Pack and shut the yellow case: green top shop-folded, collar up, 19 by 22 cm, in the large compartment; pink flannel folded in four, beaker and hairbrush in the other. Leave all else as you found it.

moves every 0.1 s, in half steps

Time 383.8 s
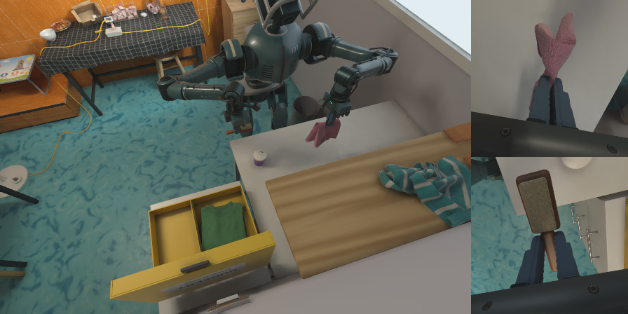C560 R493689394500600500528500404015e427652421 L590679391504599487473514595003e647644444

B490468499
B490466499
B490465500
B490464500
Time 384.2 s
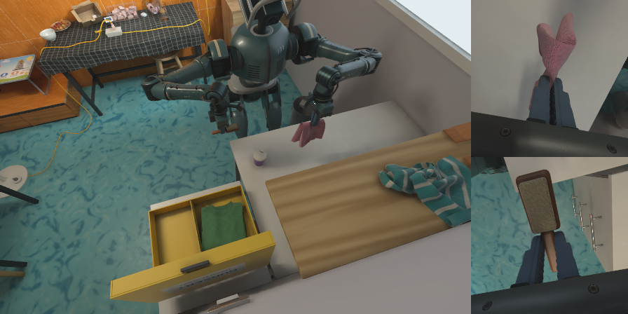C560 R477689394500600500528500404015e411652422 L574679392504599487473514595003e631644444

B490464500
B490464500
B490466500
B491468499
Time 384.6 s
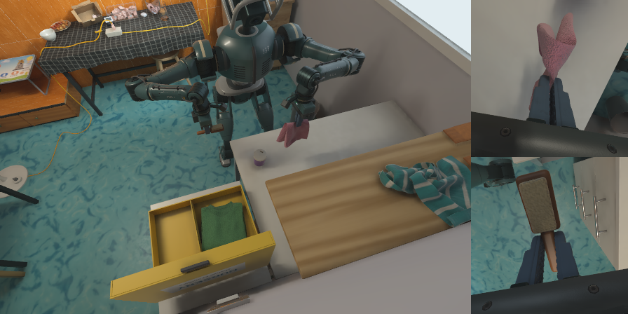C560 R461689395500600500527500404015e394652422 L557679392504599486473514595003e615644444

B491470499
B492473500
B493477500
B495481500
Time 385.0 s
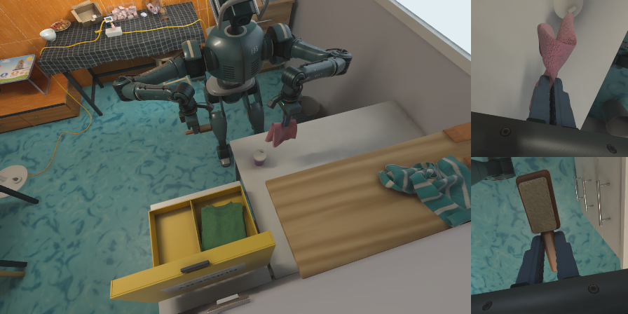C560 R449689395500600500527500404015e382652422 L545679392504599486473514595003e602644444

B496485500
B497490500
B499495500
B500498500
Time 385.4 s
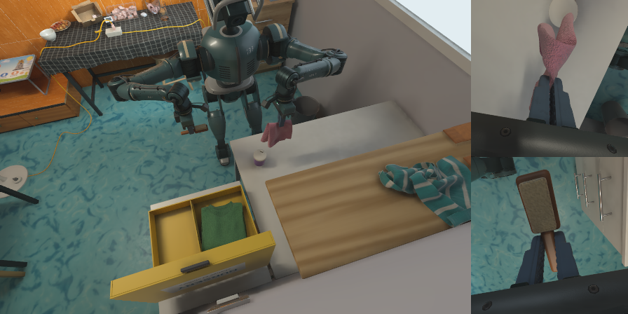C560 R445689395500600500527500404015e377652422 L541679392504599486473514595003e597644444

B500496500
B500492500
B500487500
B500483500
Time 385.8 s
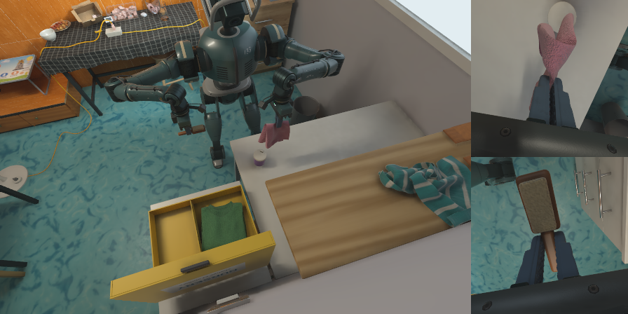C560 R441689394500600500527500404015e374652421 L537679390503599486473514595003e594644443

B500480500
B500476500
B500473500
B500470500
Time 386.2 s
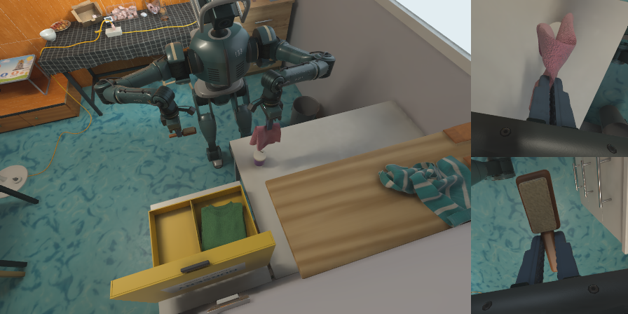C560 R430689391500600500527500404015e364652418 L527679387503599486473514595003e584644440

B500468499
B500466499
B500465500
B500464500
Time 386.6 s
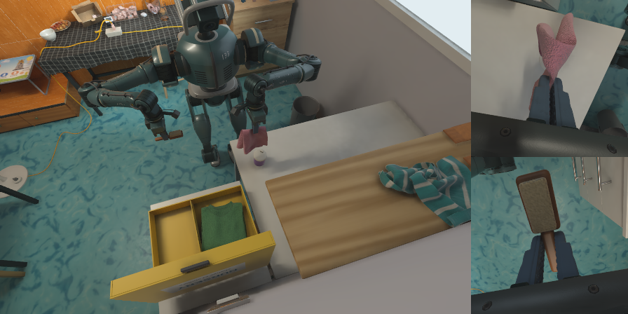C560 R415689386500600500527500404015e349652414 L512679383504599486474514595003e569644436

B500463500
B500463500
B500463500
B500464500
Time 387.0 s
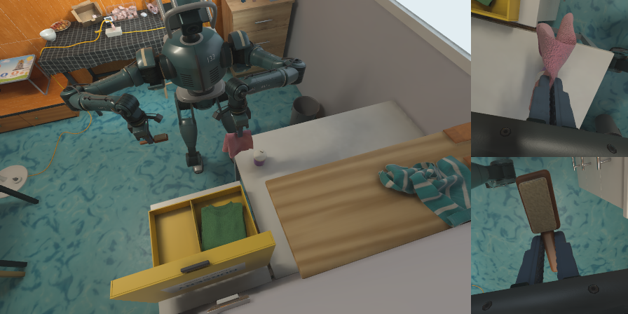C560 R399689382500600500527500404015e333652410 L496679379504599486474514595003e553644432

B500466500
B500468499
B500470499
B500473500
